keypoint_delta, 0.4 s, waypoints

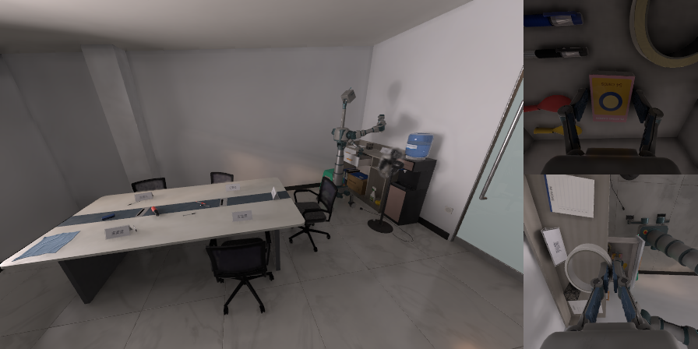R 1809 453 2794, -1 100 0, -97 -1 -23, 6. L 1710 1022 3035, 0 100 1, 5 1 -100, 73. Base. Camera 1026, -2 36 93, 100 6 0

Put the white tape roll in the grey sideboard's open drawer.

R499500501496499498506499500 L500470500500500500500500500 B500500499
